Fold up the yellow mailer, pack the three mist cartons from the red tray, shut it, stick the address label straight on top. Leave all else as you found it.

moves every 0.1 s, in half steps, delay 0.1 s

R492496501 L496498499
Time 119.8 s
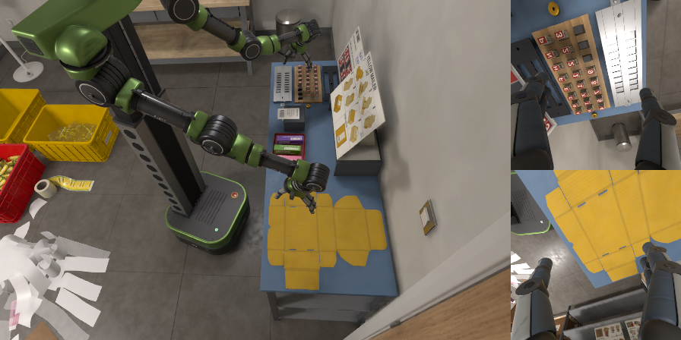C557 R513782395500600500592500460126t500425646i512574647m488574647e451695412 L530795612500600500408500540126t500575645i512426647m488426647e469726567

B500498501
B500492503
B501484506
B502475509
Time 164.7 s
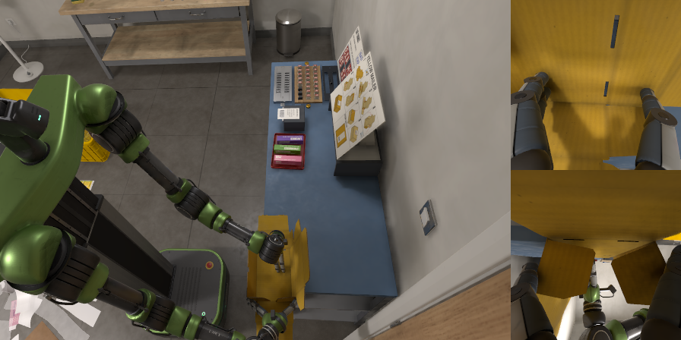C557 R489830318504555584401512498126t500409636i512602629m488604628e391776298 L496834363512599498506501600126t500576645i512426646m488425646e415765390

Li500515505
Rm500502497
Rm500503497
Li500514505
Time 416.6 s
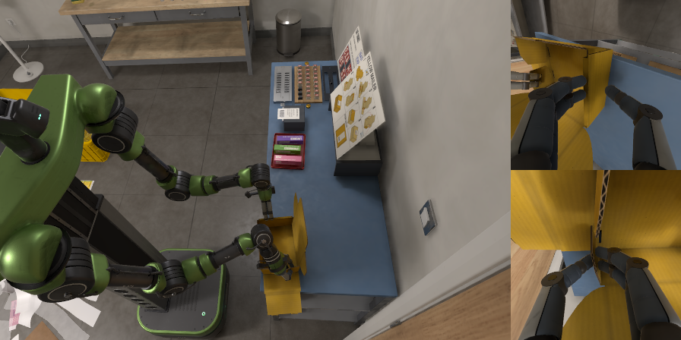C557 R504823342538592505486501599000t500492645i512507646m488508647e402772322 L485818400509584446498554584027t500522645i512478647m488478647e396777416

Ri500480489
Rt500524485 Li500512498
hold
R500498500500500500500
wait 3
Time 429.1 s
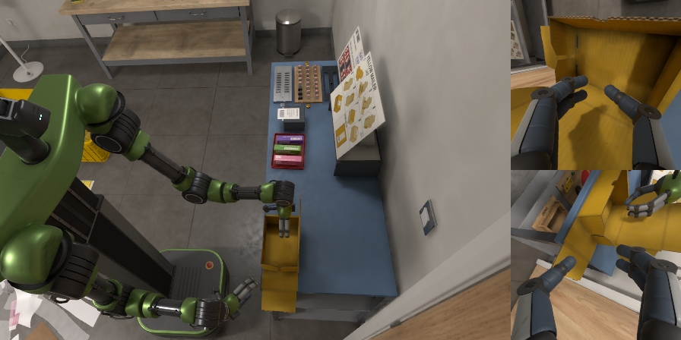C557 R466809319563548561533413536058t500462645i512537646m488537646e355779308 L501813377497586449505551586024t500521646i512480647m488480646e418767407

R461608448545506459500
R463614450541506458500 L499506496
R466616455534506461500
R476618470523506473500
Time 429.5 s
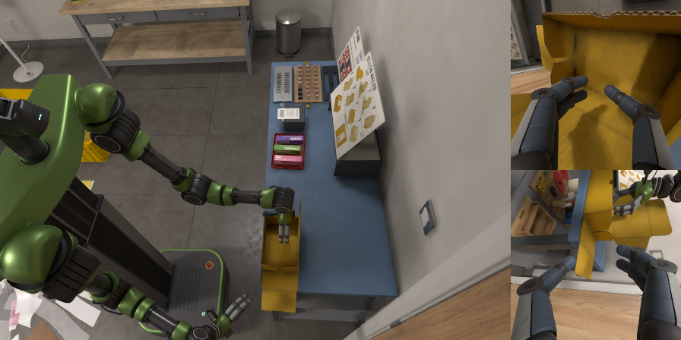C557 R460826310571515568512401510058t500462645i512537646m488537646e349778315 L501818374497586449505551586024t500521646i512480647m488480646e418767406

R487614485
R493584496
hold
hold
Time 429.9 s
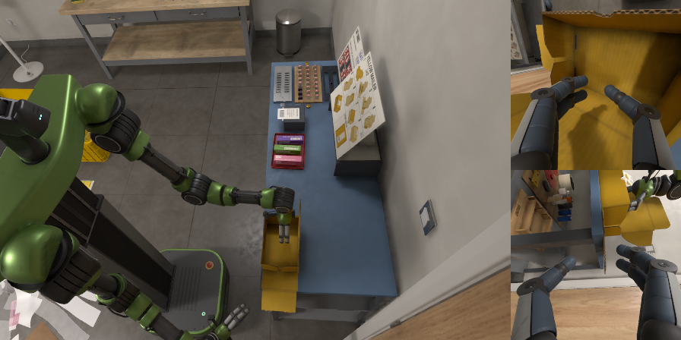C557 R458843307574503567502400502058t500462645i512537646m488537646e357779313 L501818374497586449505551586024t500521646i512480647m488480646e418767406

hold
hold
hold
hold
hold
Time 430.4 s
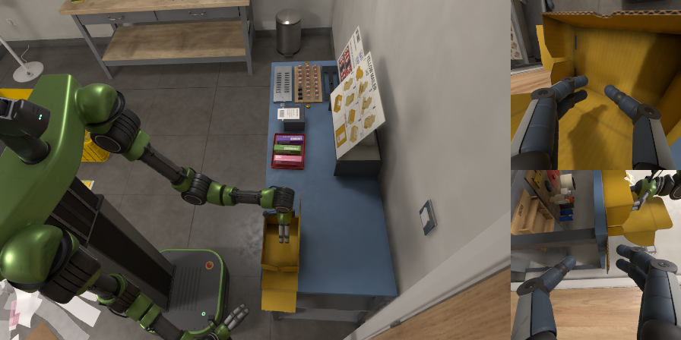C557 R458844307574504567503400503058t500462645i512537646m488537646e357779313 L501818374497586449505551586024t500521646i512480647m488480646e417767406

R500500502 L498496501
hold
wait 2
R498498501 L499524498t500497500i500503500m500503501
R501500502 L499548494t500495498i500505498m500503499
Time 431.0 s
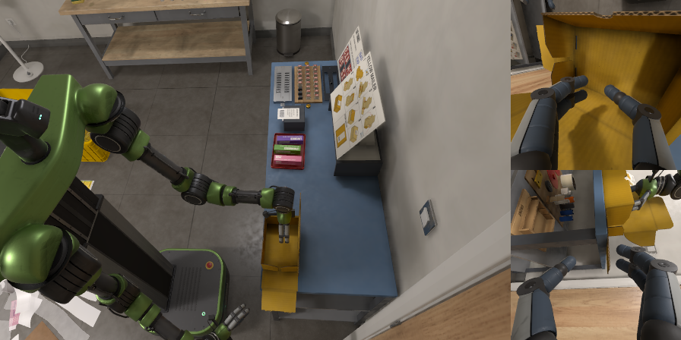C557 R458844308574504567503400503058t500462645i512537646m488537646e357779313 L501817374497586449505551586024t500521646i512480647m488480646e417767406

R512510511 L498568491t500497500i500503500m500502500
R524522520 L498568491t500495499i500504499m500504499
R533532526 L497554493t500490496i500508497m500508497
R538534530 L499538498t500499500i500501500m500501500
